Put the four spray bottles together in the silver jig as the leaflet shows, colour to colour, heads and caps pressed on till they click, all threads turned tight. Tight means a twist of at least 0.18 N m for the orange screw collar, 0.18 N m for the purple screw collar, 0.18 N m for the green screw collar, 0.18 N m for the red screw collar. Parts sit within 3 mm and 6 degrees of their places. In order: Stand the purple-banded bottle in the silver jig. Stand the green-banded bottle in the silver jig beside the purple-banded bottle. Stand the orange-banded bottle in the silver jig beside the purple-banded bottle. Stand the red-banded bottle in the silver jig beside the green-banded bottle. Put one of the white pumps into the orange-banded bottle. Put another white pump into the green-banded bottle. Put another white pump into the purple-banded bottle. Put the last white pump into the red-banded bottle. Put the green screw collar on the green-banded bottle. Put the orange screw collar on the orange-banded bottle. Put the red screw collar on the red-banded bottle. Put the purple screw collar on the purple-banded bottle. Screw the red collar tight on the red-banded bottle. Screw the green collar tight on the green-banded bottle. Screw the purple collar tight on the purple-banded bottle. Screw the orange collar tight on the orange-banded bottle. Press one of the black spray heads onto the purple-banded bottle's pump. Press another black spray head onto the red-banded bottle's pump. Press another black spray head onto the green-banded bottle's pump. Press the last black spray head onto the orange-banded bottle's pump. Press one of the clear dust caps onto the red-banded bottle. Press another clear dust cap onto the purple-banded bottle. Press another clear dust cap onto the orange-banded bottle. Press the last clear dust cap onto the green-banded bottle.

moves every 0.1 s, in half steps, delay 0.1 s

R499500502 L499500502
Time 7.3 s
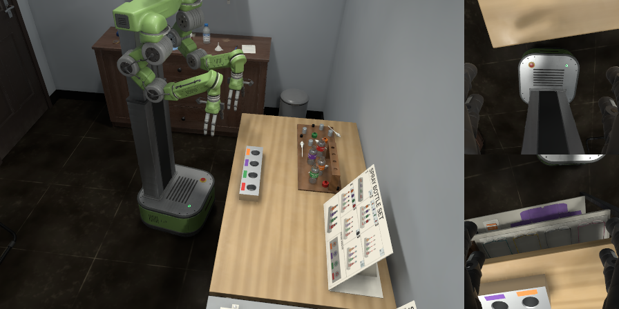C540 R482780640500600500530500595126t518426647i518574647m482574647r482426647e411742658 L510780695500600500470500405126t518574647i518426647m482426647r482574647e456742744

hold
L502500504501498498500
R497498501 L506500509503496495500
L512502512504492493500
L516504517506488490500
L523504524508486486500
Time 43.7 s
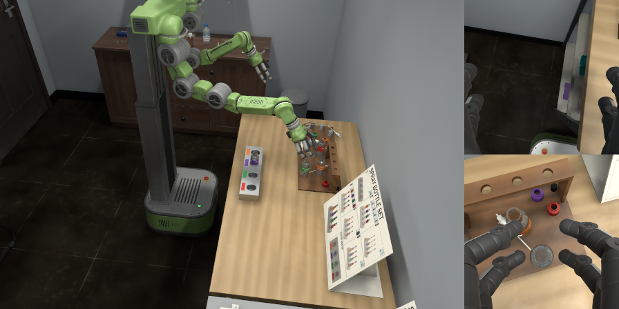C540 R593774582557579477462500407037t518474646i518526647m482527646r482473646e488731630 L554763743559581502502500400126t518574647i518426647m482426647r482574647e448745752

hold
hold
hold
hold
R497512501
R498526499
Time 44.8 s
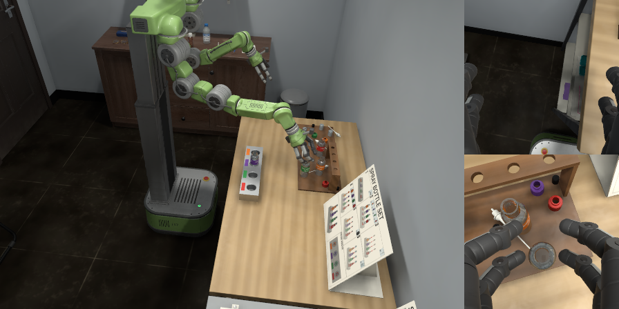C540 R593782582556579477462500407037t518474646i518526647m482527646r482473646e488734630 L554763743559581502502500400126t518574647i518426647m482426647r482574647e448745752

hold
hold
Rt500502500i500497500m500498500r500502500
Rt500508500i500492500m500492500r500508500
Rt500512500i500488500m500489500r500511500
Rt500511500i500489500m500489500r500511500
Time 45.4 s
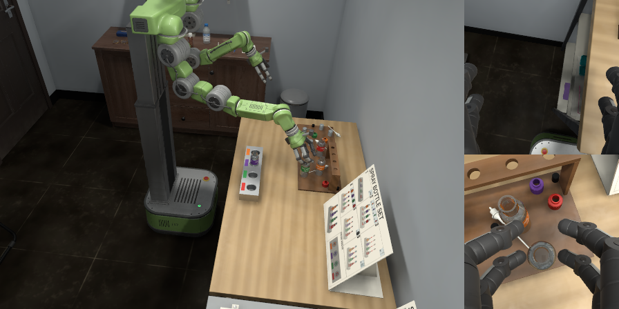C540 R593783582557579477462500407027t518479646i518522647m482522646r482478646e488734630 L554763743559581502502500400126t518574647i518426647m482426647r482574647e448745752

Rt500502499i500495499m500496499r500504499
Rt500503498i500493497m500492497r500508497
Rt500506497i500489495m500487495r500513495
Rt500507497i500489495m500486494r500514494
Ri500493497
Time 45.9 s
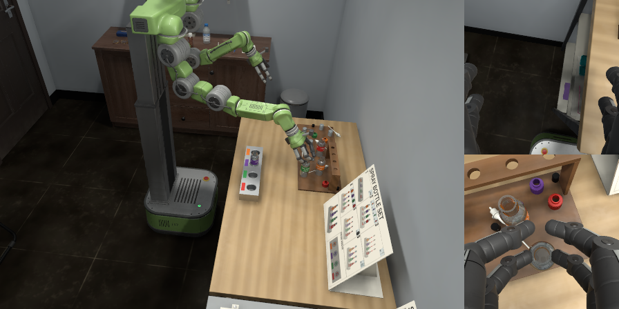C540 R593783582557579477462500407006t518488645i518510644m482517646r482483646e488734630 L554763743559581502502500400126t518574647i518426647m482426647r482574647e448745752

Rm500487495r500513495
Rt500499501i500502501m500491497r500509497
Rt500494502i500508503m500498499r500503499
Rt500496502i500506503m500495499r500505499
Rt500501499i500498499m500489496r500511496
Rt500506498i500493497m500486495r500514495
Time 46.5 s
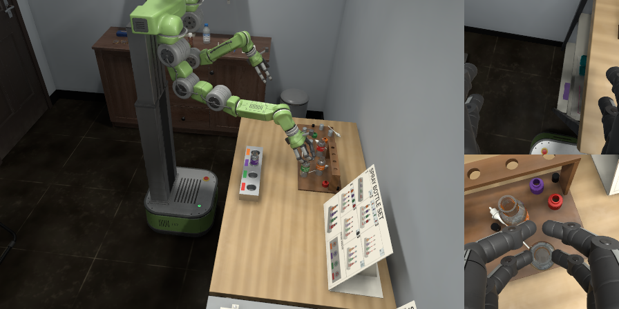C540 R593783582557579477462500407008t518487645i518510644m482517646r482483646e488734630 L554763743559581502502500400126t518574647i518426647m482426647r482574647e448745752

hold
Rr500513495
hold
Rt500495502i500507503m500496499r500503499
Rt500494502i500508503m500497499r500502499
Rt500496501i500505501m500495498r500505498
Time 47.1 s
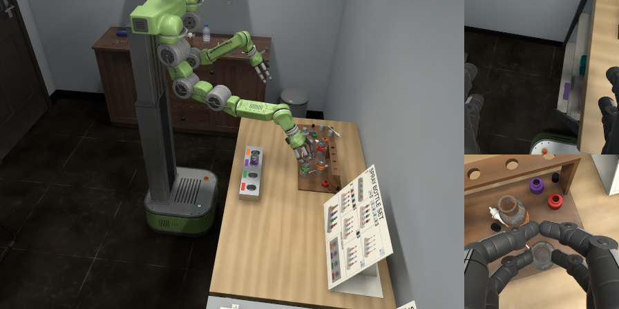C540 R593783582557579477462500407003t518489644i518508644m482517646r482483646e488734630 L554763743559581502502500400126t518574647i518426647m482426647r482574647e448745752

Rt500503499i500496498m500489496r500511496
Rt500506498i500491497m500486495r500514495
Rt500505498
Ri500496498m500487495
Ri500498499
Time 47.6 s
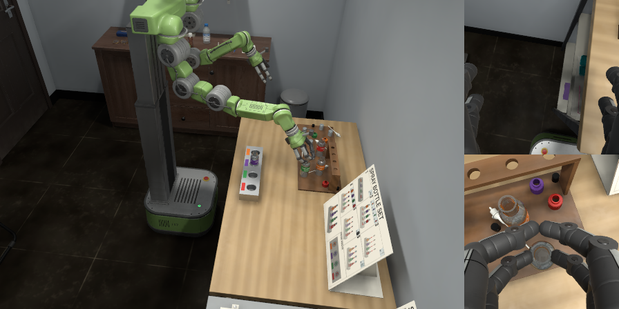C540 R593783582557579477462500407000t518491644i518505642m482516646r482483646e488734630 L554763743559581502502500400126t518574647i518426647m482426647r482574647e448745752

Rt500495502i500507503m500497499r500504499
Rt500494502i500508503m500498499r500503499
Rt500497501i500505501m500495498r500505498
Rt500503499i500496498m500489496r500511496
Rt500506498i500492497m500486495r500513495
Rt500505498
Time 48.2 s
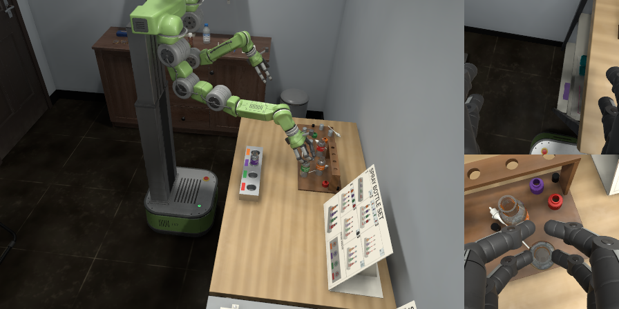C540 R593783582557579477462500407004t518489644i518508643m482517646r482483646e488734630 L554763743559581502502500400126t518574647i518426647m482426647r482574647e448745752

hold
hold
Rt500498501i500502501m500491497r500509497
Rt500494502i500508503m500498499r500503499
Rt500496502i500506502m500495499r500505499
Rt500502499i500498499m500489496r500511496
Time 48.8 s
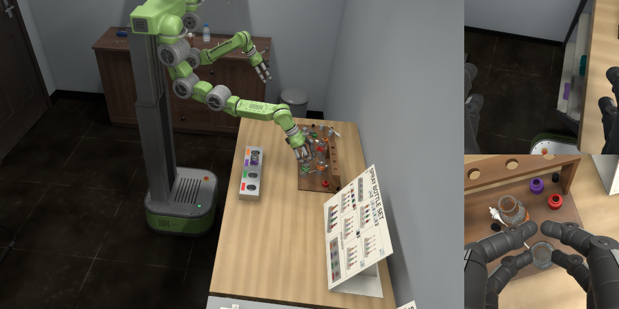C540 R593783582557579477462500407007t518487645i518510644m482517646r482483646e488734630 L554763743559581502502500400126t518574647i518426647m482426647r482574647e448745752

Rt500506498i500493497m500486495r500513495
Ri500493497r500513495
Rt500502499
Ri500498499
Rt500495502i500507503m500497499r500503499
Ri500506503m500495499r500505499
Rt500501500i500499500m500490497r500510497
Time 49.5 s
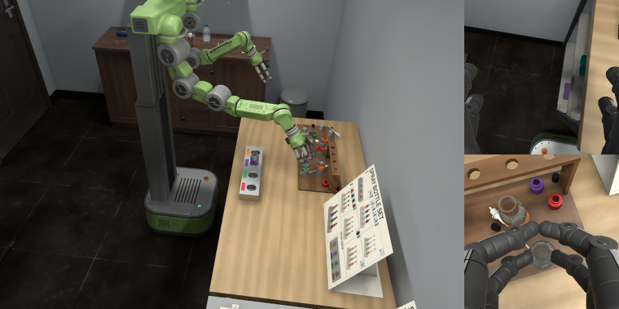C540 R593783582557579477462500407000t518490644i518506643m482517646r482483646e488734630 L554763743559581502502500400126t518574647i518426647m482426647r482574647e448745752

Rt500505498i500493497m500487495r500513495
Rm500487495r500513495
Rt500502499i500497498
hold
Rt500495502i500507503m500496499r500503499
Rt500494502i500508503m500498499r500502499
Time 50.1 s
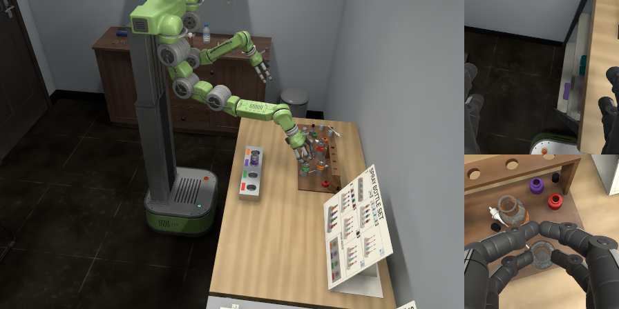C540 R593783582557579477462500407000t518490644i518506643m482517646r482484646e488734630 L554763743559581502502500400126t518574647i518426647m482426647r482574647e448745752

Rt500496501i500505502m500495498r500505499
Rt500503498i500496498m500489496r500511496
Rt500506497i500491496m500486495r500514495
Rm500487495r500513495
Ri500496498
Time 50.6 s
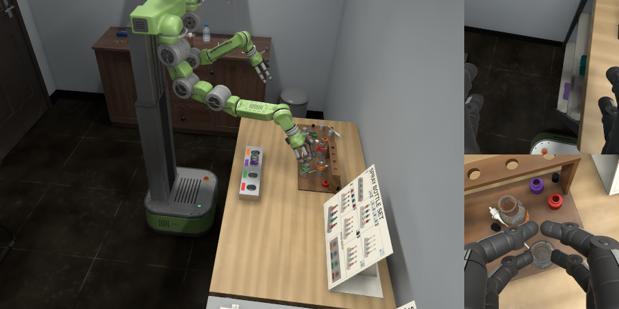C540 R593783582557579477462500407000t518491643i518505642m482516646r482484646e488734630 L554763743559581502502500400126t518574647i518426647m482426647r482574647e448745752

Rt500501500
R499498502t500495502i500507503m500497499r500503499
R500498500i500508503m500498499r500502499
Rt500497501i500505502m500495498r500505498
Rt500503499i500496498m500489496r500511496
Rt500506498i500492497m500487495r500513495
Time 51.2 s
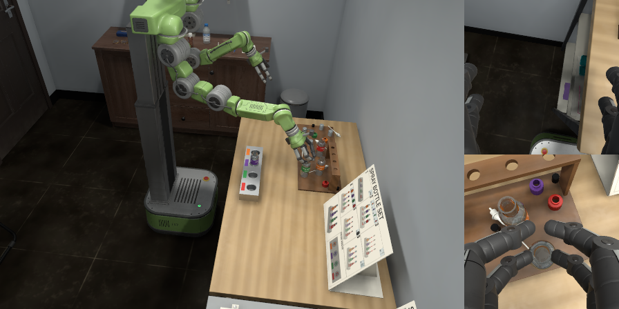C540 R593783582557579477462500407008t518487645i518511644m482517646r482483646e488734630 L554763743559581502502500400126t518574647i518426647m482426647r482574647e448745752

hold
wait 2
Rt500498501i500503501m500492498r500507498
Rt500494502i500508503m500498500r500502500
Rt500496502i500505502m500495499r500505499
Rt500502499i500497499m500489496r500511496
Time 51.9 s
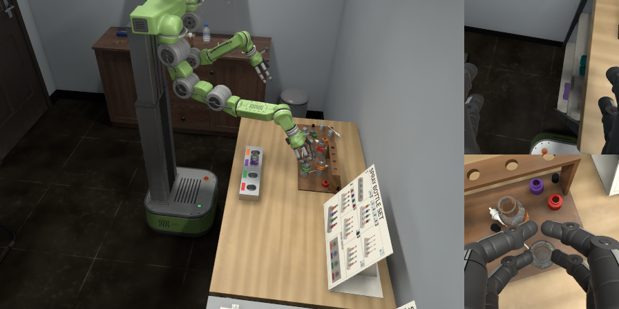C540 R593783582557579477462500407007t518487645i518510644m482517646r482483646e488734630 L554763743559581502502500400126t518574647i518426647m482426647r482574647e448745752

Rt500506498i500493497m500487495r500513495
Rt500505498m500487495r500513495
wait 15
R497496501
R497484501
R496470502
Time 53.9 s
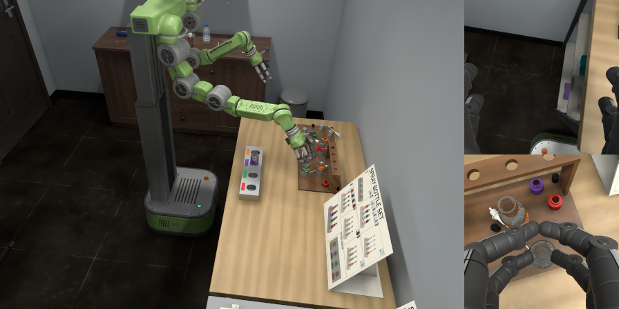C540 R593783582557579477462500407000t518491643i518505642m482516646r482484646e488734630 L554763743559581502502500400126t518574647i518426647m482426647r482574647e448745752

R492448502500496500500
R479430499500490500500e489488495
R457420494500480500500e473496490
R433420491500468500500e460492485 Le503502499
R417422489502458501500t500498501i500502501m500491497r500508497
